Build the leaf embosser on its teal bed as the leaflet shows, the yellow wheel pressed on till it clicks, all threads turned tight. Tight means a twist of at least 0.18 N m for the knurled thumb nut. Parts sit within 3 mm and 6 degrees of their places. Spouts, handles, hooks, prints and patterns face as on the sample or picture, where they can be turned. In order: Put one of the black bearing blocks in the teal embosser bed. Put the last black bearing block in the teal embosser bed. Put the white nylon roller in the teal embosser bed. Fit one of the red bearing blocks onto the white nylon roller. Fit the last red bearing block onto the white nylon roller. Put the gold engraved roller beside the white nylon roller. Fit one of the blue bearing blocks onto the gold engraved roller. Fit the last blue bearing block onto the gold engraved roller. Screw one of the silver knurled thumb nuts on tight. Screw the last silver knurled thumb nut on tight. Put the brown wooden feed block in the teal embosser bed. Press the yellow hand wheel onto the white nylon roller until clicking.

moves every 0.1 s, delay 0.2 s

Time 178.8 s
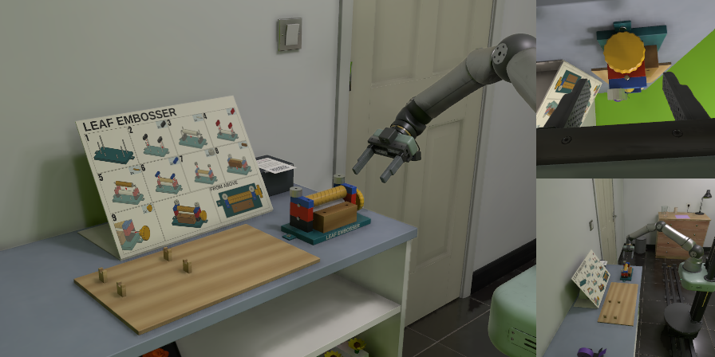C519 R562621614439557445567500426076e628545573

done
